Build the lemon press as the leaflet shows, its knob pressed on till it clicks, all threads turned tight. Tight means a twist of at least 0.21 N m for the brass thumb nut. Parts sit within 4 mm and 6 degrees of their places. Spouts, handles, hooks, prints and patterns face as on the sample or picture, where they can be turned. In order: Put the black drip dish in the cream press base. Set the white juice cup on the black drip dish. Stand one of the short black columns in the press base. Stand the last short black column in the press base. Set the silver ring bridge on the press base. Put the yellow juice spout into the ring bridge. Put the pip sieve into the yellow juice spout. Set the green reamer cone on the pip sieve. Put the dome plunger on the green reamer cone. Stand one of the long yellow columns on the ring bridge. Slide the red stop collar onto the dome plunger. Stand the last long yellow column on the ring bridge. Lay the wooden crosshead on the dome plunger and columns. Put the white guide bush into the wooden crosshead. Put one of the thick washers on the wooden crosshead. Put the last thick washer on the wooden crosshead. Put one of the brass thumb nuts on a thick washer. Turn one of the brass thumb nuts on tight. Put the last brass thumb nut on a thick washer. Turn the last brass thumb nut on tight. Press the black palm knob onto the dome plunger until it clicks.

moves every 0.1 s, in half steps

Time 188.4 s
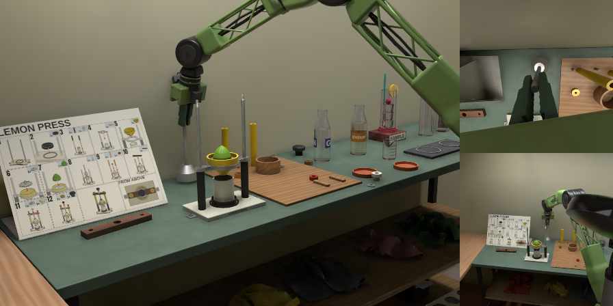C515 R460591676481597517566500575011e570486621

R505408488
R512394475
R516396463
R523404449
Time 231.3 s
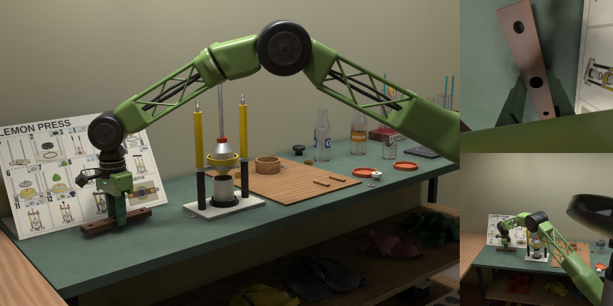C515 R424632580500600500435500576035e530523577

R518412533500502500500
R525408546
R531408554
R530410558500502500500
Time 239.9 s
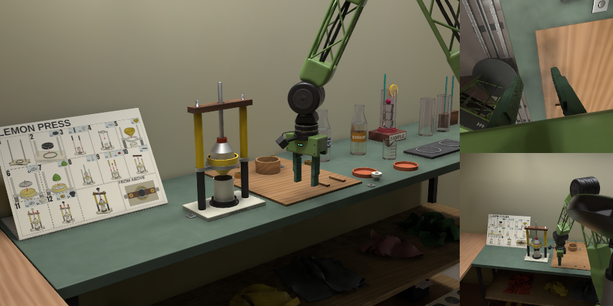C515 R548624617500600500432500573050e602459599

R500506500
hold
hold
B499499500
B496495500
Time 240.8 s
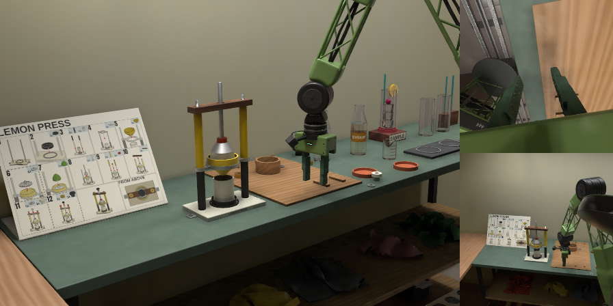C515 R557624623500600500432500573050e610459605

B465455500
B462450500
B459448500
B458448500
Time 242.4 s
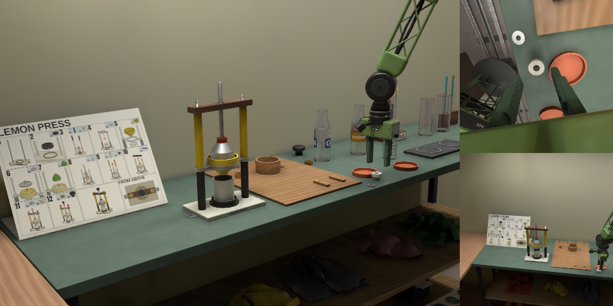C515 R610624661500600500432500573050e663459643

R498510500
R496522498
R496536498
R496540498
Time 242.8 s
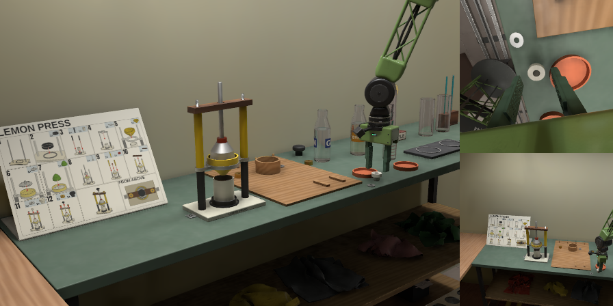C515 R609629661500600500432500573050e659461644

R498534500
R500522500
R502510500
hold
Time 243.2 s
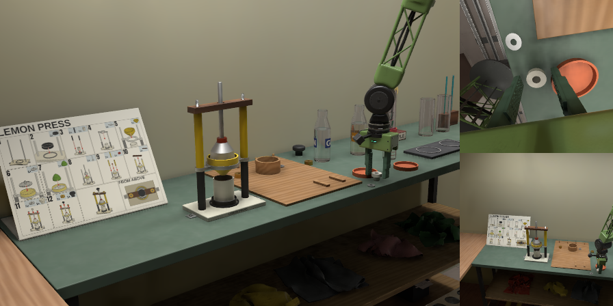C515 R609633661500600500432500573050e654464646

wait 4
R498500500
hold
hold
hold
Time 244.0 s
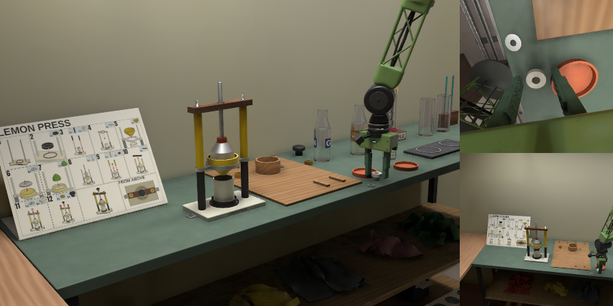C515 R609633661500600500432500573050e654464646

R500500498500500500472
hold
hold
hold
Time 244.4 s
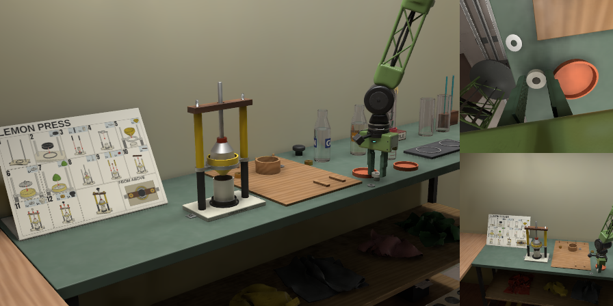C515 R609633661500600500432500573031e654464646

hold
hold
R500492500
R500478500
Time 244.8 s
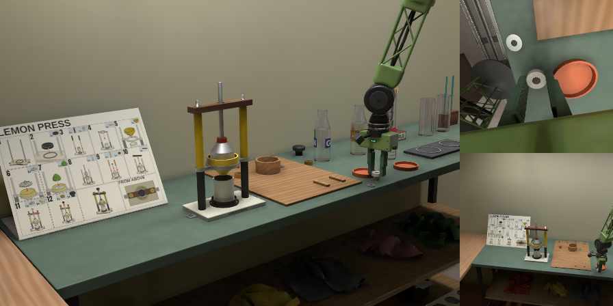C515 R609632661500600500432500573030e655464646

R494454498
R484430495
R469414488
R451410481
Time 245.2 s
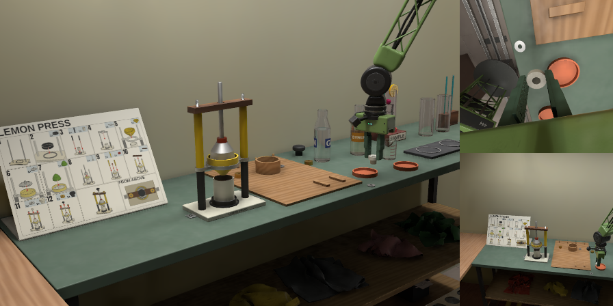C515 R604617659500600500432500573030e664458641

R438416474
R430422469
R422428467
R418432467
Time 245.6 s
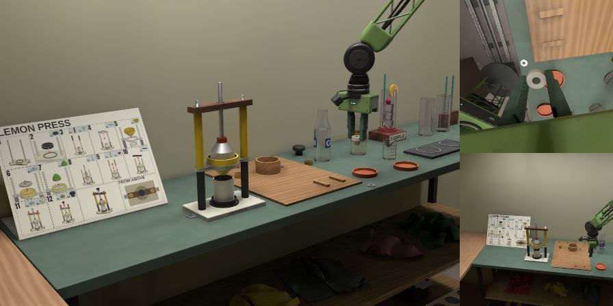C515 R591602653500600500432500573030e669455634

R416438466
R414442464
R414442464
R414442464
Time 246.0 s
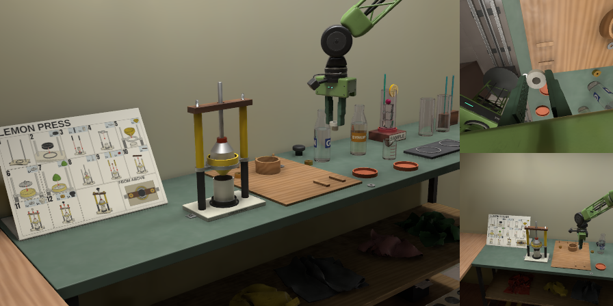C515 R571587645500600500432500573030e665457630

R414442466
R414442464
R414440464
R414442464
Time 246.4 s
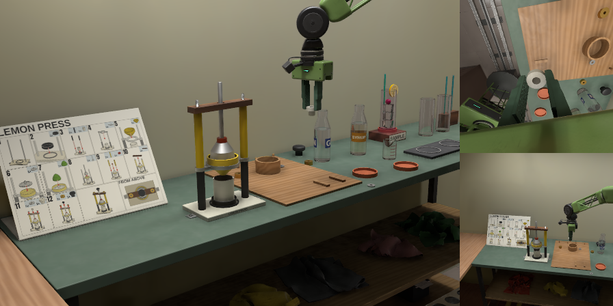C515 R553574637500600500432500573030e657460626

R414444466
R414442464
R412442464
R412442464
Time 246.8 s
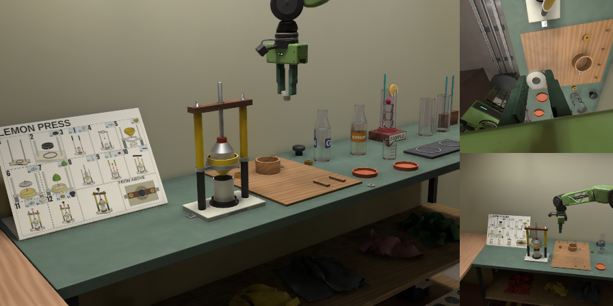C515 R534561629500600500432500573030e647466623

R414442466
R414442464
R412444466
R412444464
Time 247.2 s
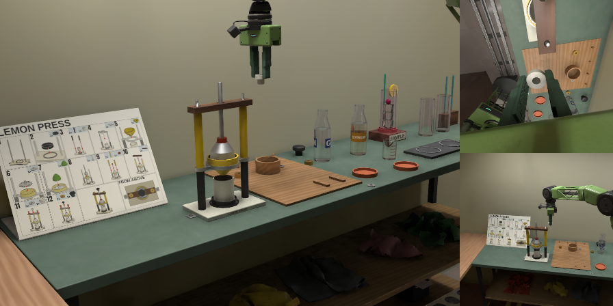C515 R516549622500600500432500573030e633475620

R416448466
R422454469
R426460471
R434470474
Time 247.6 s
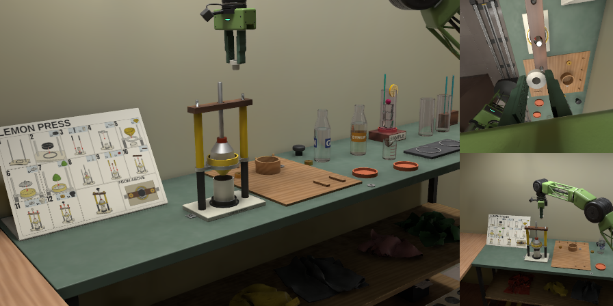C515 R500538615500600500432500573030e617490616

R439478478
R453490483
R467506488
R484510495
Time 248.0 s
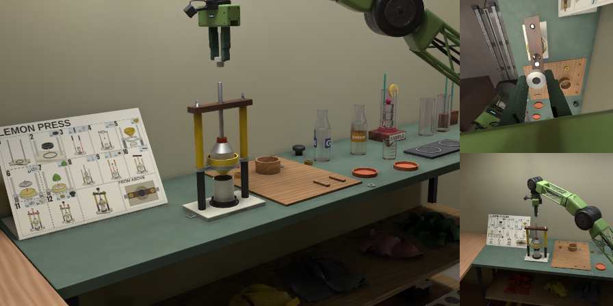C515 R491537611500600500432500573030e603506614

R494508500
hold
hold
R500502500
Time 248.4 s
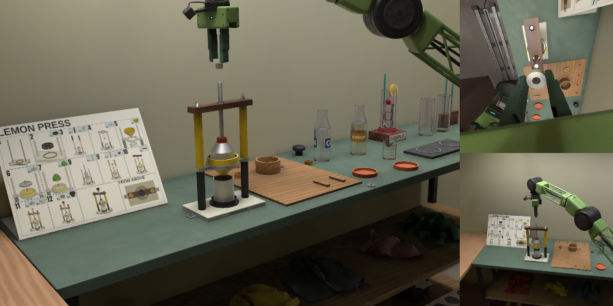C515 R491538611500600500432500573030e602507614

R500512500
R500524500
R500532500
R500534500
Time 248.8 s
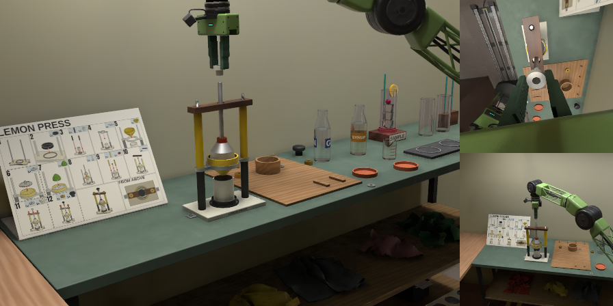C515 R491543611500600500432500573030e604505614

R500528500
R500522500
R500516500
R500520500
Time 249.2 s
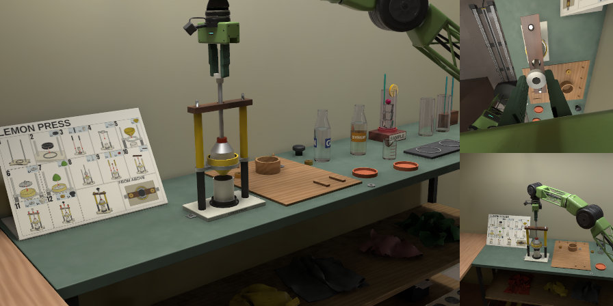C515 R491548611500600500432500573030e605503614

R500534500
R500546500
R498544500
R500534500
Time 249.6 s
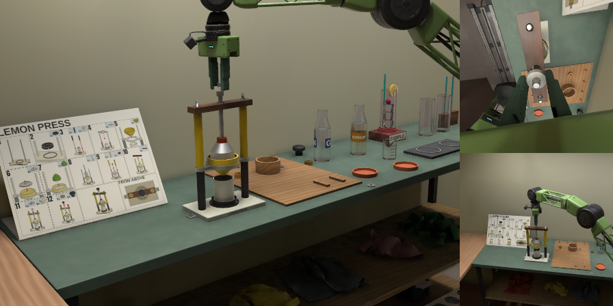C515 R491556611500600500432500573030e606502614

R500524500
R500520500
R500518500
R500514500
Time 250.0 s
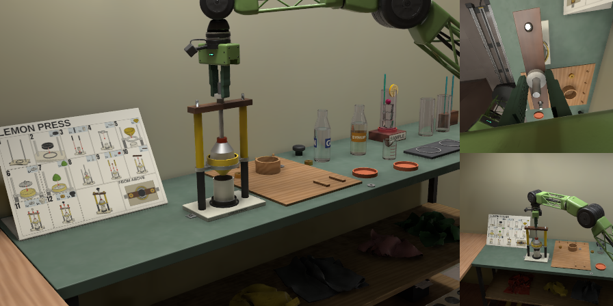C515 R491561611500600500432500573030e607501614

R500508500
hold
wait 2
R500508500
R500512500
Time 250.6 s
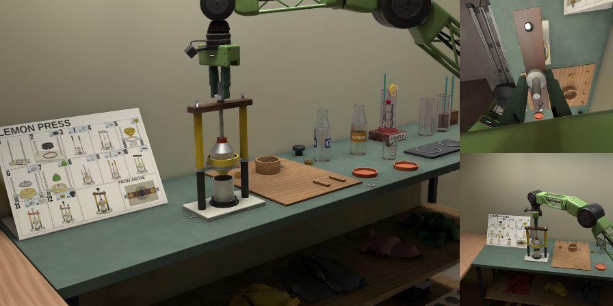C515 R491561611500600500432500573030e607501614

R500516500
R498520500
R498520500
R498520500
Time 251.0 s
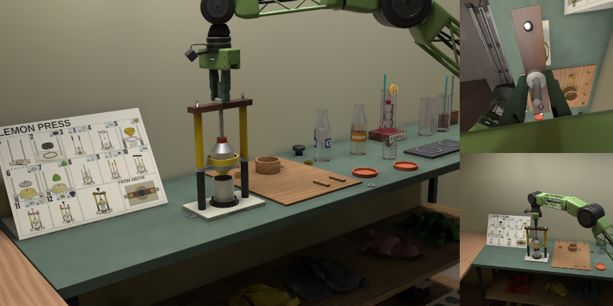C515 R491564611500600500432500573030e607501614

R500514500
hold
hold
R498510500
R498504500
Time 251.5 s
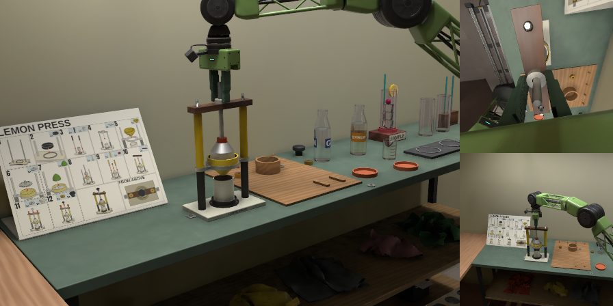C515 R491564611500600500432500573030e607501614

R500498500
R500494502
R500492500
R500496500
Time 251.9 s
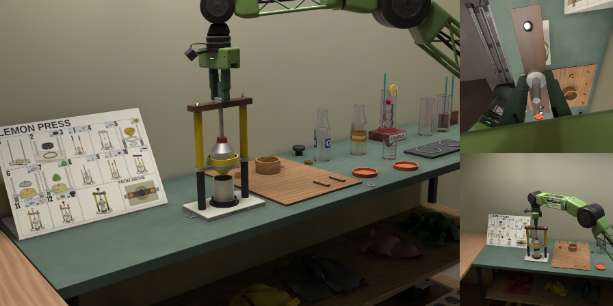C515 R491563611500600500432500573030e607501614

hold
hold
R500504500
R500506500
R500506500
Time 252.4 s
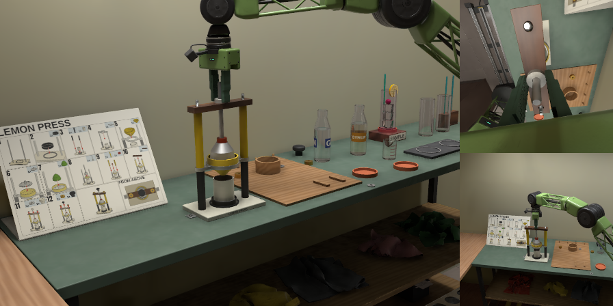C515 R491564611500600500432500573030e607501614

R500502500
hold
hold
R500500500500500500510
R500500500500500500505
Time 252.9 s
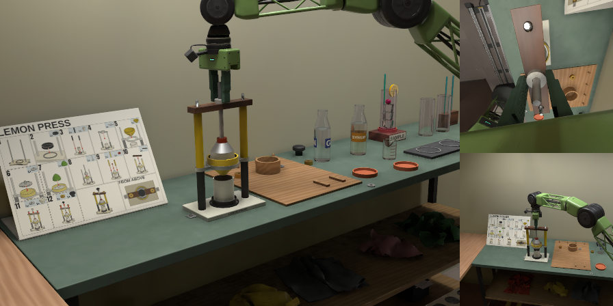C515 R491564611500600500432500573036e607501614

hold
hold
hold
hold
R500484500
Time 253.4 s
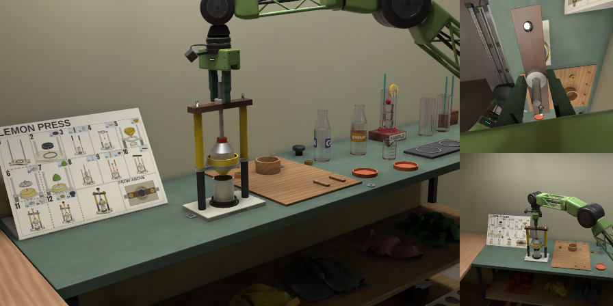C515 R491563611500600500432500573035e607501614

R500464500
R500434500
R500412502
R505410512
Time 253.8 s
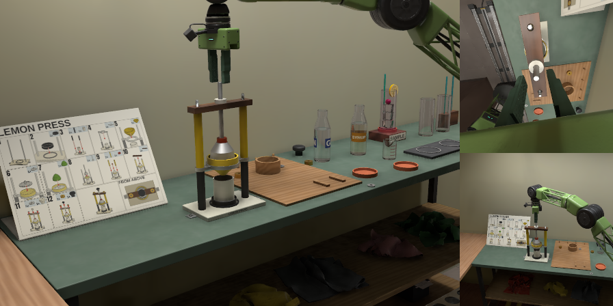C515 R491548611500600500432500573035e606502614

R514426525
R527458548
R536492566500500500497
R543528581
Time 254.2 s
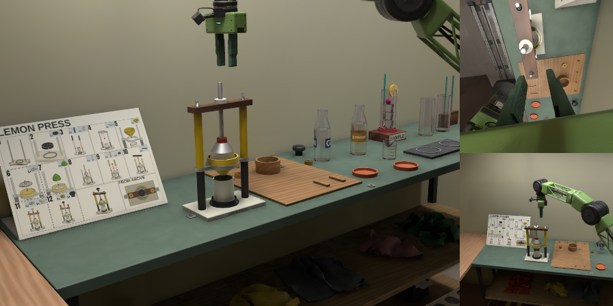C515 R497542623499600500432500573032e610497619

R545552583
R547564583
R545568581
R543570579
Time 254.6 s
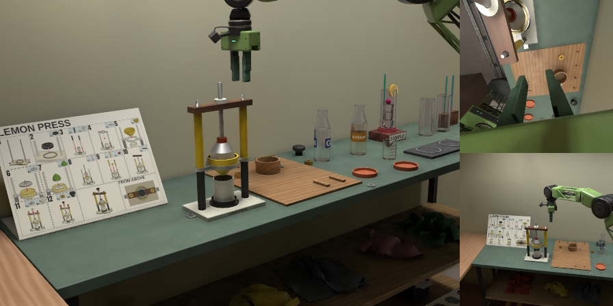C515 R507556640500600500432500573032e621487628

R541572579
R541572579
R543572579
R543572579
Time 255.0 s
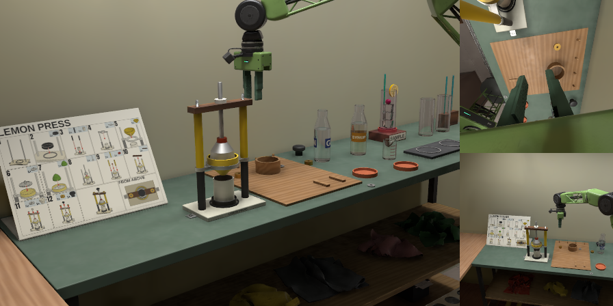C515 R515572657500600499432500573032e626483636

R543572577
R543572579
R543572579
R543572577
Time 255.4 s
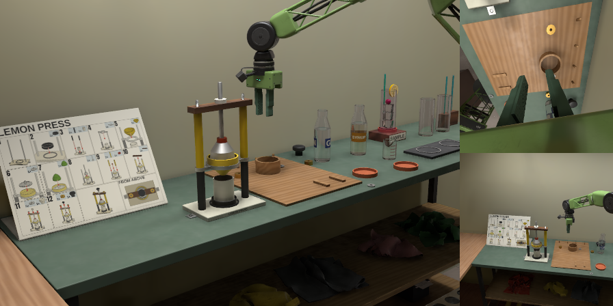C515 R525587674500600499432500573032e629482645

R541574577
R541578575
R539582573
R536584566
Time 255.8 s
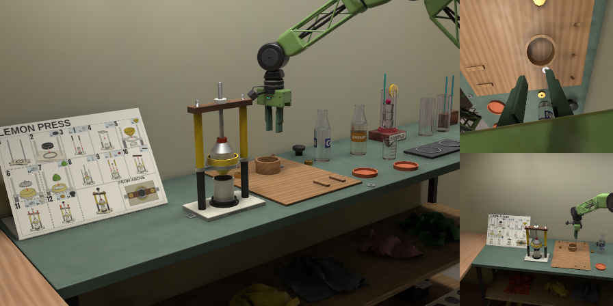C515 R532602688499600499432500573032e629485655

R532590562
R527594550
R522590537
R511572521
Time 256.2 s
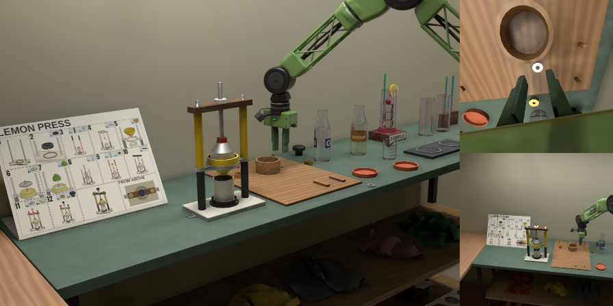C515 R538624699500600499432500573032e625491664

R503546508
R502522502
hold
hold
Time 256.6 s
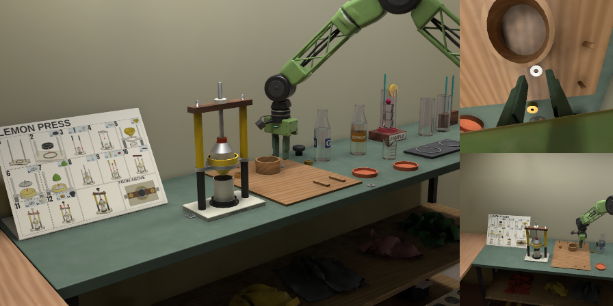C515 R538628700500600500432500573032e623494665

hold
R500508500
R500520500
R500530500
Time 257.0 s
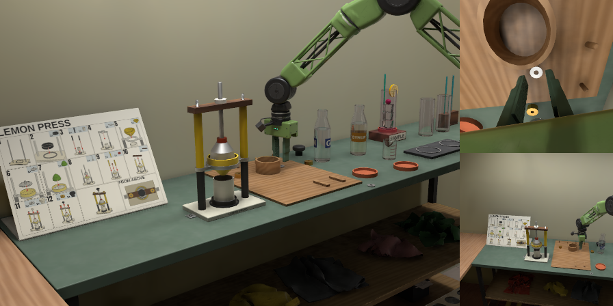C515 R538631700500600500432500573032e622494665

R500534500
R500528500
R498520500
hold
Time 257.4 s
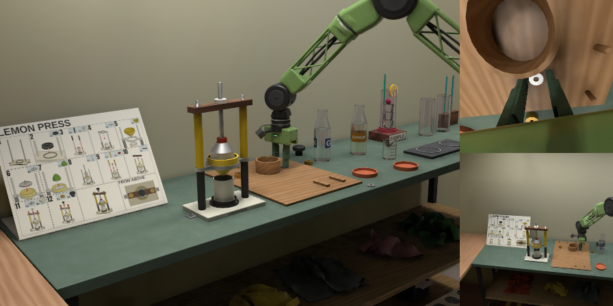C515 R538635700500600500432500573032e620497666

R500502500
hold
hold
R500502500500500500487
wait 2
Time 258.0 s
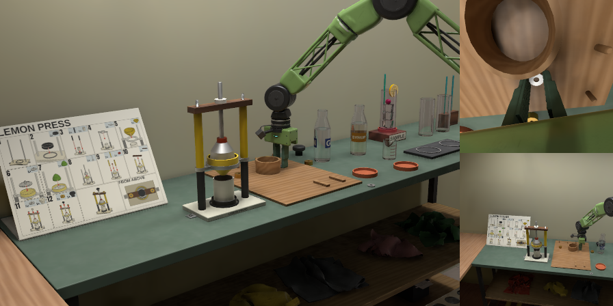C515 R538636700500600500432500573023e620497666

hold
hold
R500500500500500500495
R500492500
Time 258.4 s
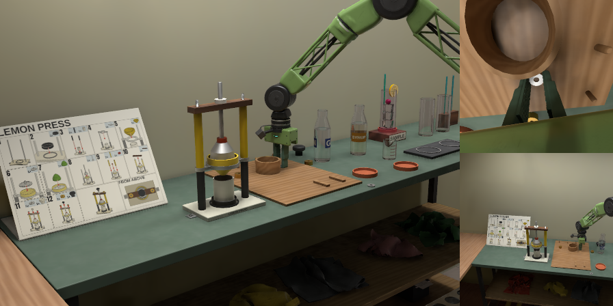C515 R538636700500600500432500573022e620497666

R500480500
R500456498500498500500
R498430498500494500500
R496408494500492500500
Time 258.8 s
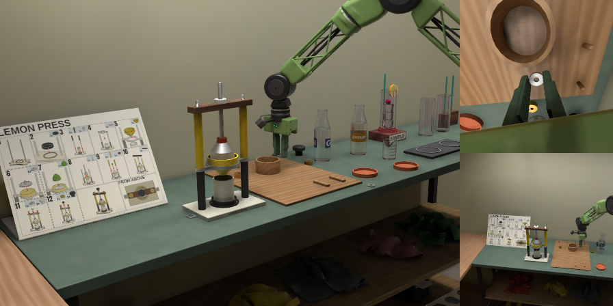C515 R538624700500600500430500571022e623493665

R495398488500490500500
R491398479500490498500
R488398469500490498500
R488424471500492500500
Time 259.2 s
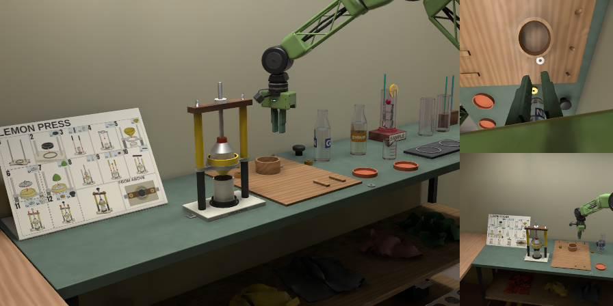C515 R536603694500600500425500566018e630485659

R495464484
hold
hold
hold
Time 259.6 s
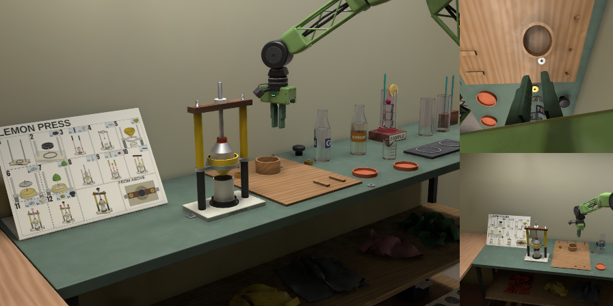C515 R536601693500600500424500565018e632483657

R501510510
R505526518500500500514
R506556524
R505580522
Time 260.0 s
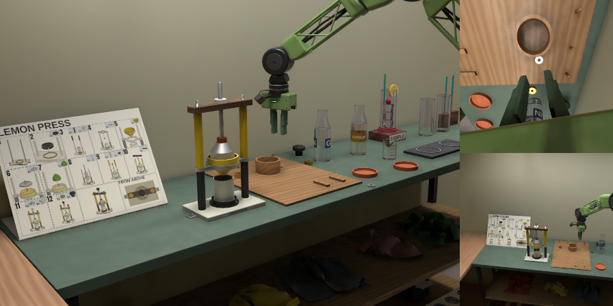C515 R537609697500600500424500565032e630485660

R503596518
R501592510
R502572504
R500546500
